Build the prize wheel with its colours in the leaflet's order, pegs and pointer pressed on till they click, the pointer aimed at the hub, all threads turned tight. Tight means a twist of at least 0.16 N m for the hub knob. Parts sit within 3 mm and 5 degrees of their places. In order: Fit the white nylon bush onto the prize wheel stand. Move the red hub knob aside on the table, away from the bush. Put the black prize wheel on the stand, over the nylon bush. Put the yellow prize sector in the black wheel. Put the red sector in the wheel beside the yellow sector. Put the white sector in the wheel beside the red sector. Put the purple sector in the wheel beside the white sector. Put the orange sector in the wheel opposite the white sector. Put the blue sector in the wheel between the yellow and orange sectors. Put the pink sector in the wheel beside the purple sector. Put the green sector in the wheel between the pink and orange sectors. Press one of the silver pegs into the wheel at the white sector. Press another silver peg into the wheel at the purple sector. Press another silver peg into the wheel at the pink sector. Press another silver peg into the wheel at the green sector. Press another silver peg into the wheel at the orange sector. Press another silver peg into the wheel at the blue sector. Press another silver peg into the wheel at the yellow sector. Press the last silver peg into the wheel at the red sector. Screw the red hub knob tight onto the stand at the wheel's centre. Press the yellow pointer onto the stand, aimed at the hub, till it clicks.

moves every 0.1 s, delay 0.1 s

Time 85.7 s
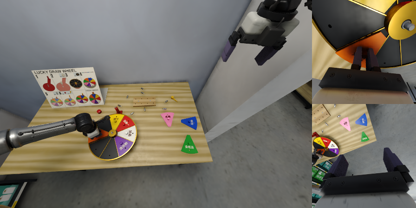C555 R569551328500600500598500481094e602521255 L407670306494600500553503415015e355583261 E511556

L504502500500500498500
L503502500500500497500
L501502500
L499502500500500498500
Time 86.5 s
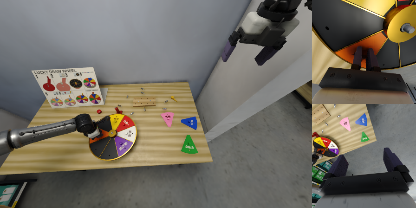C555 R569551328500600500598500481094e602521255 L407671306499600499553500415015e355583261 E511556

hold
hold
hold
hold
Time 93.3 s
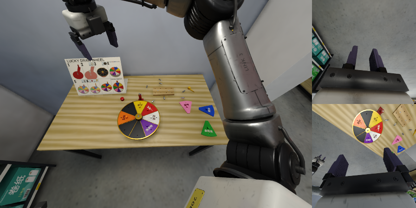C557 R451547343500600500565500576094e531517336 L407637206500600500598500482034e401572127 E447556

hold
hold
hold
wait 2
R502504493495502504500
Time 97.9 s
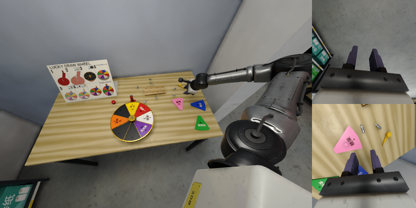C556 R562655380481593531525474593034e626563330 L412640194500600500600500494034e416576114 E444557

R551536483479534495500
R547532483480533495500
R537524486484527496500e498506503
R526516490490519497500
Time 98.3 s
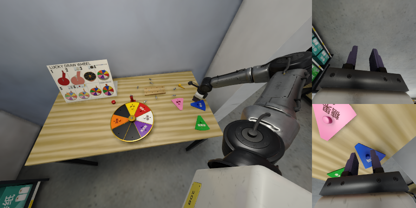C556 R583669372497600507566497575034e625564331 L412640194500600500600500494034e416576114 E444557

R513509495495510498500
hold
hold
hold
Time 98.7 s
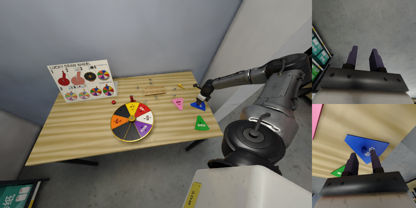C556 R588673371500600500575500566034e624565332 L412640194500600500600500494034e416576114 E444557

hold
R500503500
R500506500
R500510500
R500513500
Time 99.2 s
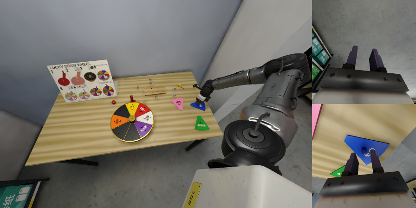C556 R588675371500600500575500566034e623566333 L412640194500600500600500494034e416576114 E444557

R500515500
R500514500
R500511500
R501508501
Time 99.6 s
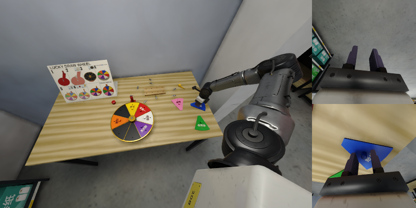C556 R588681370500600500575500566034e619568336 L412640194500600500600500494034e416576114 E444557

hold
R500501500
hold
R500500500500500500476
hold
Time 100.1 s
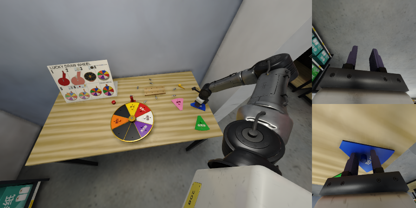C556 R588682371500600500575500566034e619568337 L412640194500600500600500494034e416576114 E444557

hold
hold
hold
hold
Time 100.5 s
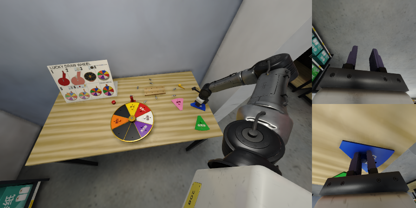C556 R588682371500600500575500566015e619568337 L412640194500600500600500494034e416576114 E444557

hold
R500500500500500500495
R500500500500500500504
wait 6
R500497500
R499493500500499500500
R493486499500495500500
R484480497500491500500
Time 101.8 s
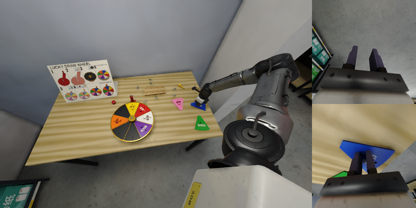C556 R588680371500600500574500567015e620567336 L412640194500600500600500494034e416576114 E444557

R469475495500483500500
R455474492500476500500
R445476491500472500500
R440479490500470500500
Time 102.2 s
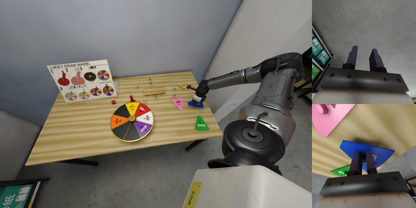C556 R573670368500600500553500585015e620566336 L412640194500600500600500494034e415576114 E444557

R438482489499470500500
R438485489499470500500
R437487489500470500500
R437488489500469501500
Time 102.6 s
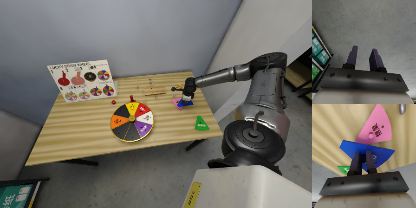C556 R547663364500600500511500599015e609571344 L412640194500600500600500494034e416576114 E444557

R436489489500469501500
R436489489500470500500
R436491489500470500500
R437492489500470500500e449512518
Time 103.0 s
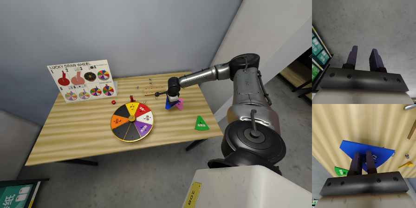C556 R520658359500600500466500594015e590578353 L412640194500600500600500494034e415576114 E444557

R436493489500470501500e443508516
R436493490501470501500e442507512
R436495489501470500500
R436497488500470500500
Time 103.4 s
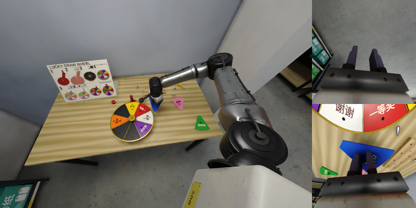C556 R492654354500600500428500569015e566580359 L412639194500600500600500494034e415575114 E444557

R437499488500470500500
R436499489500469501500
R436502489500469501500
R438506489501470501500e437506486
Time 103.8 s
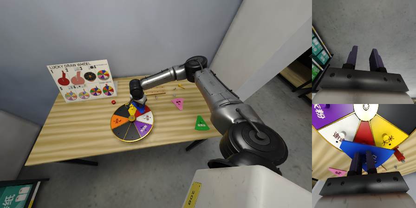C556 R465654349500600499405500531015e539585357 L412640194500600500600500494034e416576114 E444557

R444511490501473501500e442507483
R453515492501476500500e451511481
R469517495500483500500e468510485
R483514497500491501500
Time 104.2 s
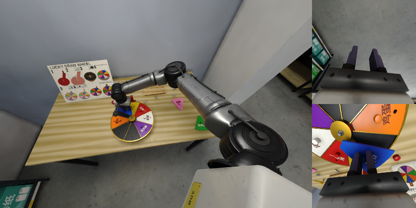C556 R443659345500600500400500493015e519588349 L412640194500600500600500494034e416576114 E444557

R494508500500496501500
hold
R500500501
hold
